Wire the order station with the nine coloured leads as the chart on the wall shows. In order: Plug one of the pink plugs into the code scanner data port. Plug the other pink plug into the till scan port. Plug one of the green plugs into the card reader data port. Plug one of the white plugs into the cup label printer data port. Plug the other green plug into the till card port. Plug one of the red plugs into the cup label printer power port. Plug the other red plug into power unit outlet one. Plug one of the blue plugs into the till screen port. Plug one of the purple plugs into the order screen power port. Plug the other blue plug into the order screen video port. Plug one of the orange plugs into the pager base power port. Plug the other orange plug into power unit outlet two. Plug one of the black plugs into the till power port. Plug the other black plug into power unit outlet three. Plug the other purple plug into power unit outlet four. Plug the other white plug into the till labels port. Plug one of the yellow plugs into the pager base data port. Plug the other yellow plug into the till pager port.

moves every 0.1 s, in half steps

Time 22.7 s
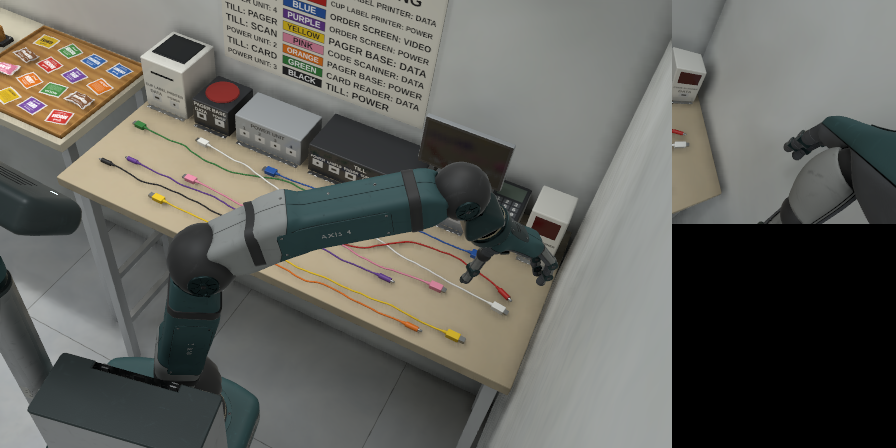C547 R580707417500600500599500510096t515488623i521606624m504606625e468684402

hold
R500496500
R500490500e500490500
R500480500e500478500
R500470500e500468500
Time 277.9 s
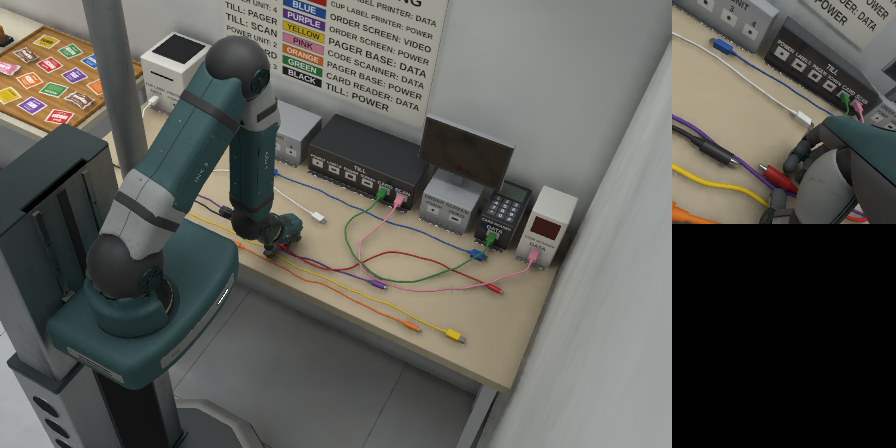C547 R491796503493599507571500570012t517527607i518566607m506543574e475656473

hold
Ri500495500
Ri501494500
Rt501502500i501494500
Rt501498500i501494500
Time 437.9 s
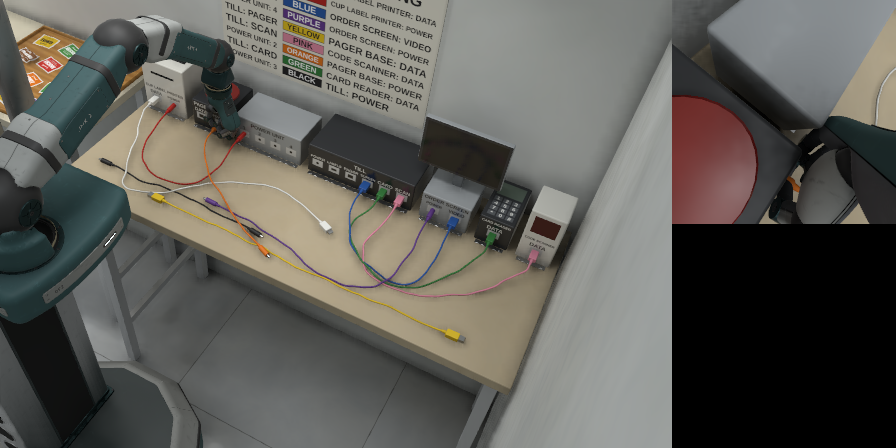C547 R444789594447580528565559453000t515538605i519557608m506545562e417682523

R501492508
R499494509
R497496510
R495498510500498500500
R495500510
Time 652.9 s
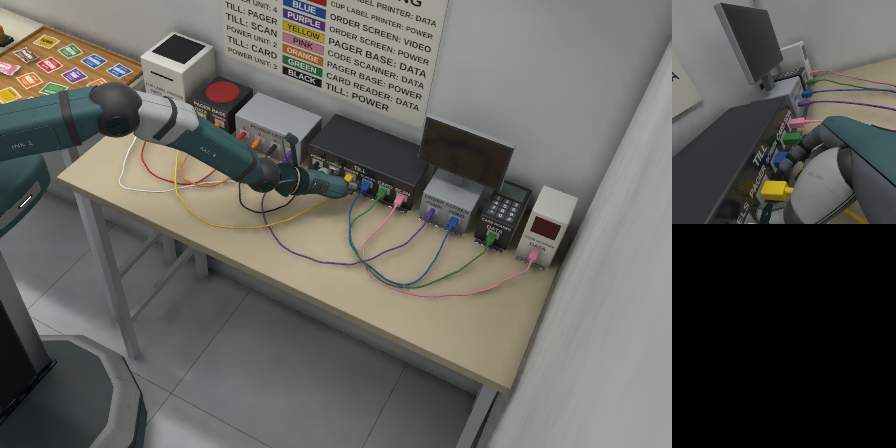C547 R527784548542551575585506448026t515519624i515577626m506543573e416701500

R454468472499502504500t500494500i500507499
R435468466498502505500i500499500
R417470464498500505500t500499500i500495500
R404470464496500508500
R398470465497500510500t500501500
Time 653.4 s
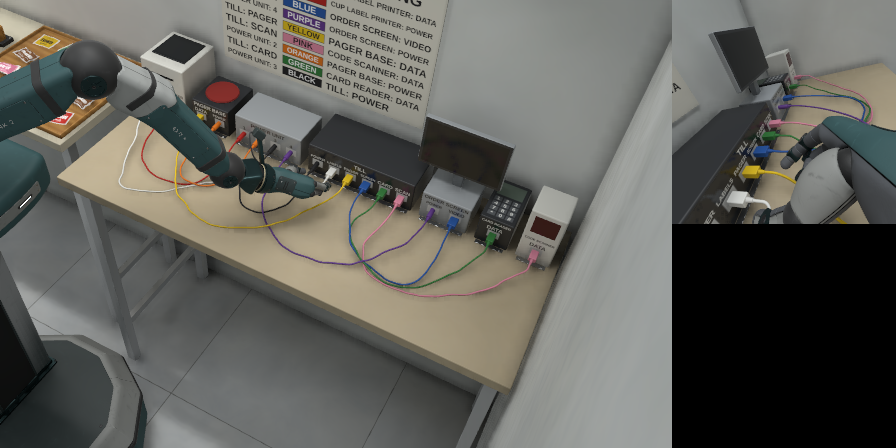C547 R508776538540554574584509447034t515514624i515580625m506544575e411677497

R394470466497500510500
R393472464497500510500
R394472466497500510500
R394470466497500510500
R394470466496500508500
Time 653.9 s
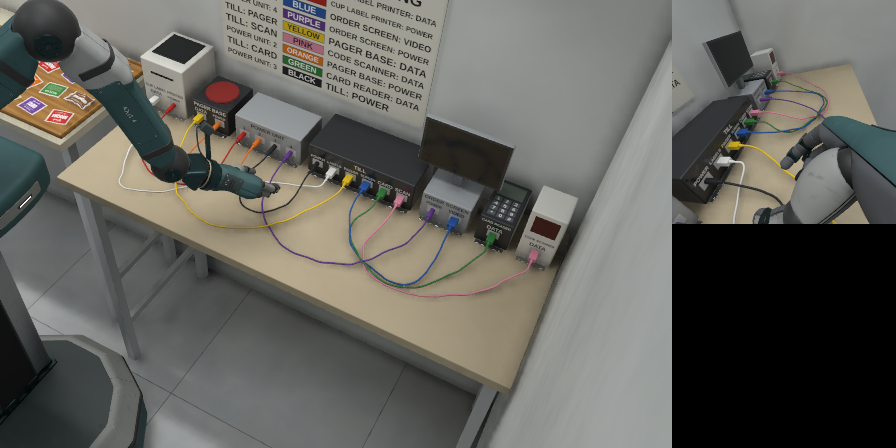C547 R477767527536559572583515446033t515514624i515580625m506544575e399656493

R393470464496500508500
R397472467499500509500
R401474468499500509500
R411476472498500507500
R423480477498500507500
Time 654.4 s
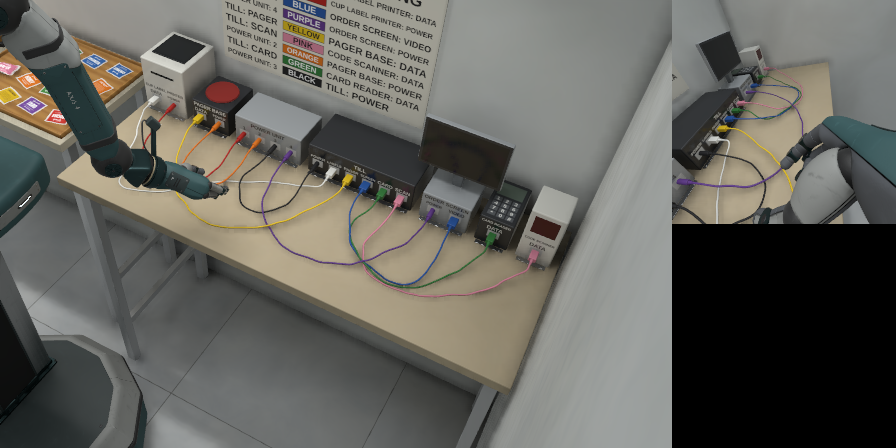C547 R451760518533563571581519445033t515514624i515580625m506544575e384641487

R438484480498500507500
R450488484498500505500
R467492491
hold
R498500501
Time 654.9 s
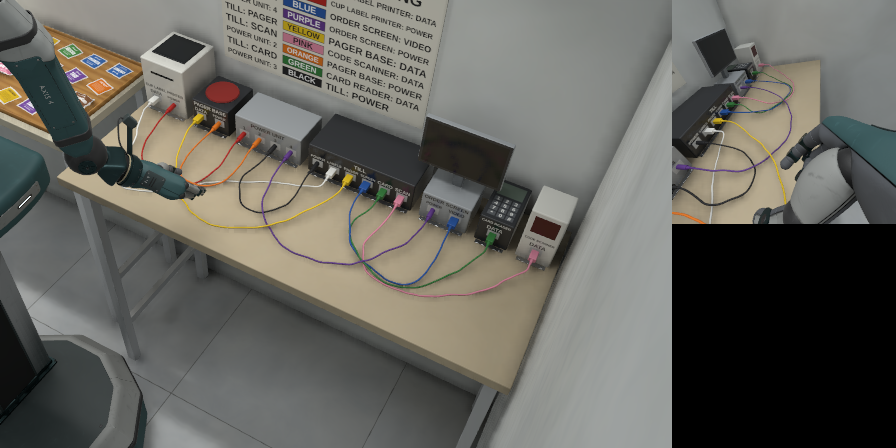C547 R442758515531564570581521445033t515514624i515580625m506544575e376636485

hold
hold
hold
hold
hold
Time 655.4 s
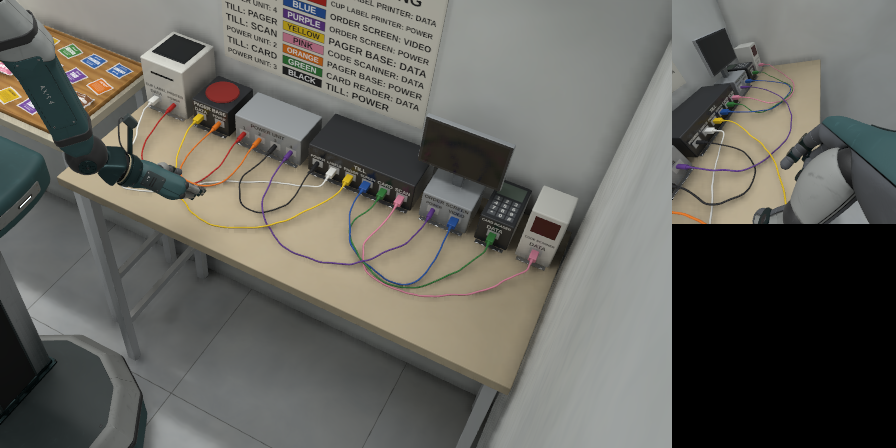C547 R442758515531564570581521445033t515514624i515580625m506544575e376636485

hold
hold
hold
hold
hold
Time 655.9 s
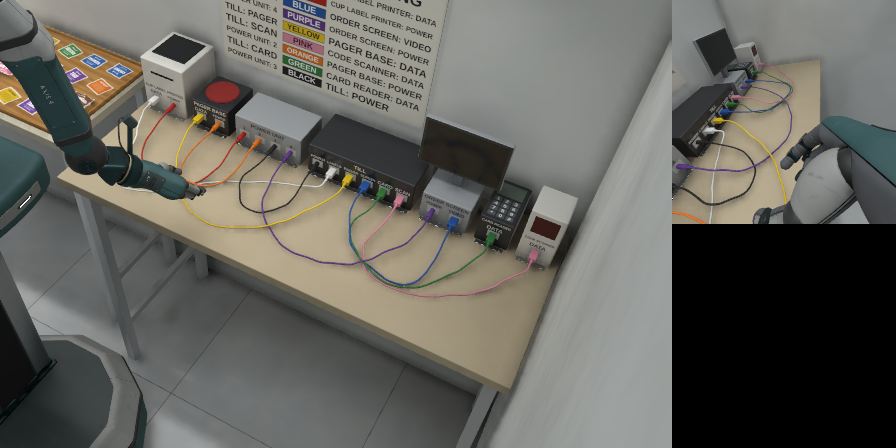C547 R442758515531564570581521445033t515514624i515580625m506544575e376636485

done
